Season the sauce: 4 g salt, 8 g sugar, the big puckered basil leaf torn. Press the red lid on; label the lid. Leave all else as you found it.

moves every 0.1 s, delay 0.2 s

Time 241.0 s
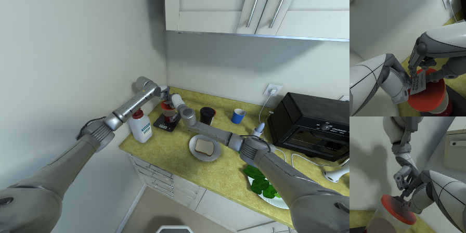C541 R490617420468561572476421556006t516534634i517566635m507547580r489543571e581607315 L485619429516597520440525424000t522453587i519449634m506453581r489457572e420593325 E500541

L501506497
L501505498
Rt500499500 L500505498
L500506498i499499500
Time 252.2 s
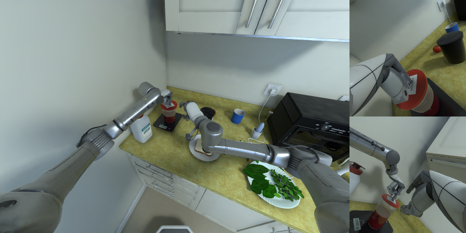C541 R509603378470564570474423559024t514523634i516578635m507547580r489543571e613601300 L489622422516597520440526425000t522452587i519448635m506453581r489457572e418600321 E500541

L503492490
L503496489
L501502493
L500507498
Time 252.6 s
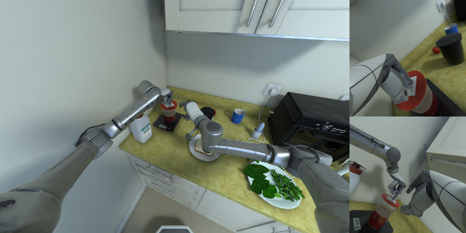C541 R509603378470564570474423559024t514523634i516578635m507547580r489543571e613600300 L490619419516597520440526425000t522452587i519448635m506453581r489457572e417600321 E500541

L500509499
L500505499
hold
L500500499
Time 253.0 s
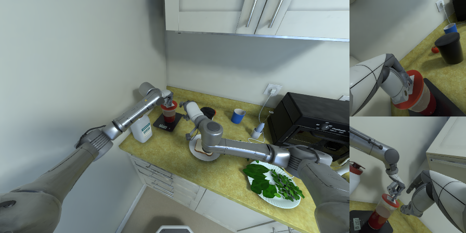C541 R509603378470564570474423559024t514523634i516578635m507547580r489543571e613600300 L490622419516597520440526425000t522452587i519448634m506453581r489457572e417601320 E500541

L500495499
L500488499
L500481498
L500478496
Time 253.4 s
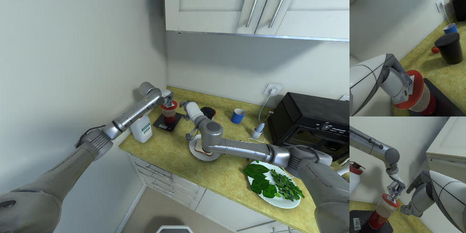C541 R509603378470564570474423559024t514523634i516578635m507547580r489543571e613600300 L490620419516597520440526425000t522452587i519448635m506453581r489457572e417600320 E500541

L500477496
L500479497
L500483498
L500489498
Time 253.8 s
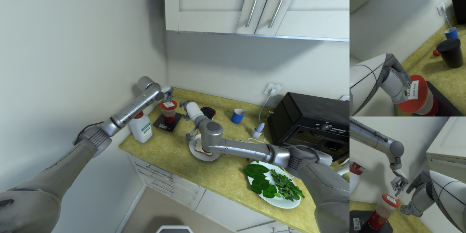C541 R509603378470564570474423559024t514523634i516578635m507547580r489543571e613600300 L490611418516597520440526425000t522452587i519448635m506453581r489457572e416596322 E500541

hold
L500498498
hold
hold
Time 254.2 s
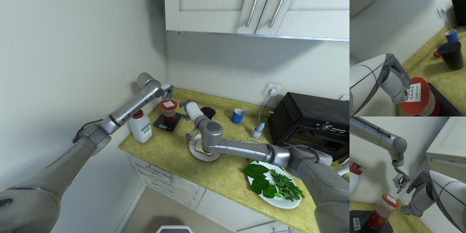C541 R509603378470564570474423559024t514523634i516578635m507547580r489543571e613600300 L491609418516597520440525425000t522452587i519448635m506453581r489457572e416595323 E500541

hold
hold
R500499498
R503498495499501500500t500497500i500503500 L500494498502497499500
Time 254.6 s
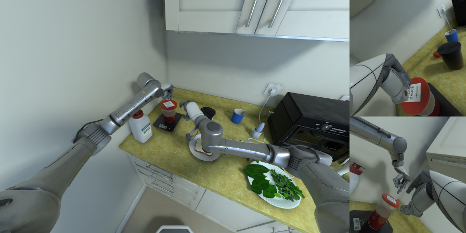C541 R509603378470564570474423559024t514523634i516578635m507547580r489543571e613600300 L491609418516597520440525425000t522452587i519448635m506453581r489457572e416595323 E500541

R508497492499502500500t499493500i500507500 L500488497505494497500
R512496489499503500500t499490500i500510500 L500483494507492496500
R514495487499503499500t499489500i500511500 L501481489508490496500
R516494485499504499500t499491499i500509500 L505482480509489496500
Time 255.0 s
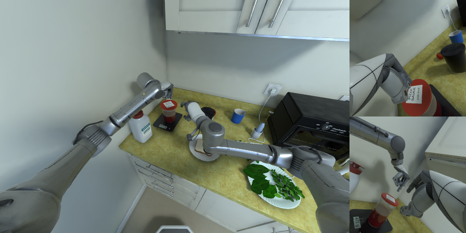C541 R512602376471565570475424560033t513517634i516585635m507547580r489543571e616600298 L491605417517595527446532422000t522452587i519448635m506453581r489457572e416598321 E500541

R517494484498504499500i500505500e512492493 L508485471509489496500
R518495484498504499500e513491492 L508487465509488496500
R518494484498504499500t500499500e513492491 L509488463508488496500
R517495485498504499500e511494491 L509489463508489496500
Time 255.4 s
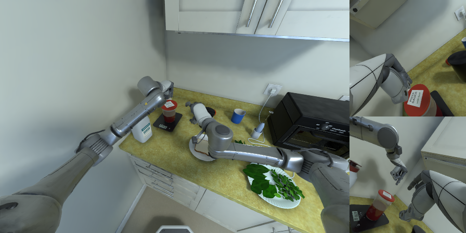C541 R519601370476567570478426563045t512509633i516593635m507547580r489543571e621597295 L493598408517590541461545419000t522452587i519448635m506453581r489457572e417608316 E500541

R515495486498504499500e510496492 L509489465508490496500
R512496488499503499500e508495494 L507491471507491497500
R510497491499503500500 L505493477505493498500
R505498495 L503496486503496499500
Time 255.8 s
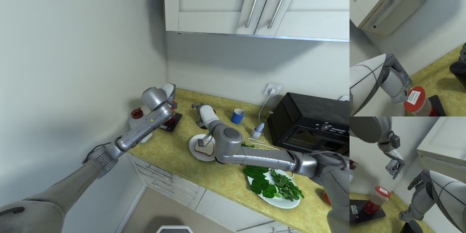C541 R525599365480569569480428566046t512508634i516593635m507547580r489543571e625595291 L496593395516583553476555420000t522452587i519448635m506453581r489457572e423618310 E500541

R501499497
hold
R498499499
hold
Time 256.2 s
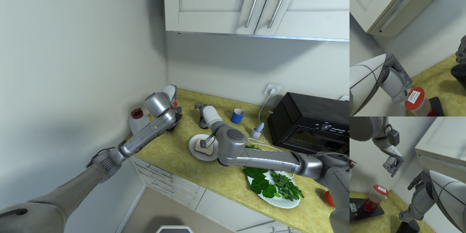C541 R527599363481569569482428567046t512508634i516593635m507547580r489543571e626595290 L497593392515582556479558421000t522452587i519448635m506453581r489457572e425620308 E500541

hold
hold
hold
hold
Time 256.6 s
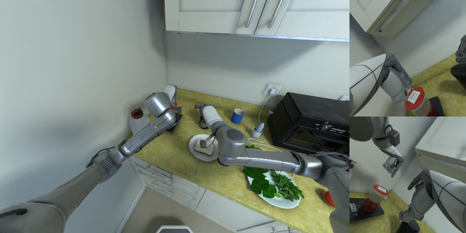C541 R527599363481569569482428567046t512508634i516593635m507547580r489543571e626595290 L497593392515582556479558421000t522452587i519448635m506453581r489457572e425620308 E500541

hold
hold
L499499498
hold
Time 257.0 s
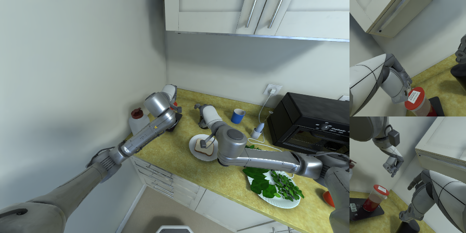C541 R527599363481569569482428567046t512508634i516593635m507547580r489543571e626595290 L497593392515582556479558421000t522452587i519448635m506453581r489457572e425620308 E500541

Lt500499502i500497501
Lt498501519i499482504m500499512r500501505
Lt493519540i500461504m499490533r499499525
Lt489543544i504452501m499460550r498471553
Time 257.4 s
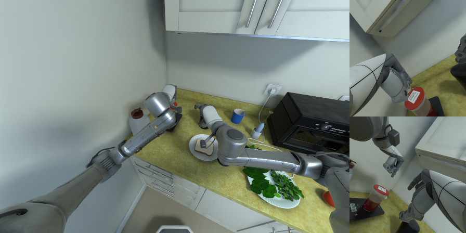C541 R527599363481569569482428567046t512508634i516593635m507547580r489543571e626595290 L497593392515582556479558421000t522452592i518443636m506453583r489457573e425620308 E500541

Lt489554526i505458497m500444541r498441553
Lt493538507i506472495m501453519r500441532
Lt497520498m501475503r501462507
Lm501486500r501482498
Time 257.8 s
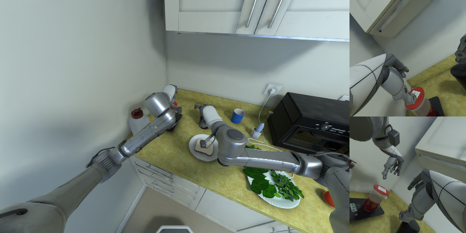C541 R527599363481569569482428567046t512508634i516593635m507547580r489543571e626595290 L497593392515582556479558421089t510503634i523395637m506401636r487407633e425620308 E500541

Lr501489498
Lm500495500
hold
Lr500499500
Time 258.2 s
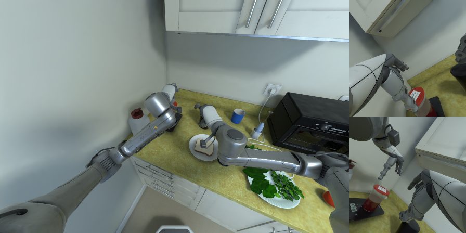C541 R527599363481569569482428567046t512508634i516593635m507547580r489543571e626595290 L497593392515582556479558421104t509510633i524393636m507388636r489388631e425620308 E500541

hold
hold
hold
hold
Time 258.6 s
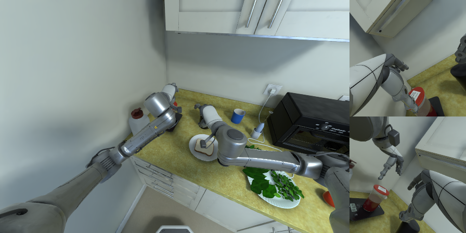C541 R527599363481569569482428567046t512508634i516593635m507547580r489543571e626595290 L497593392515582556479558421104t509510633i524392636m506388636r489387631e425620308 E500541

hold
hold
hold
hold
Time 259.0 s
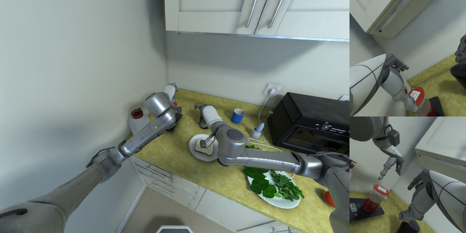C541 R527599363481569569482428567046t512508634i516593635m507547580r489543571e626595290 L497593392515582556479558421104t509510633i524392636m506388636r489387631e425620308 E500541

hold
hold
hold
hold
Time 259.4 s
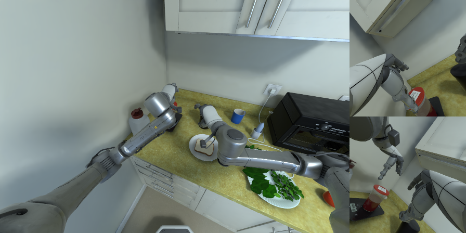C541 R527599363481569569482428567046t512508634i516593635m507547580r489543571e626595290 L497593392515582556479558421104t509510633i524392636m506388636r489387631e425620308 E500541

hold
hold
hold
hold
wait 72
done
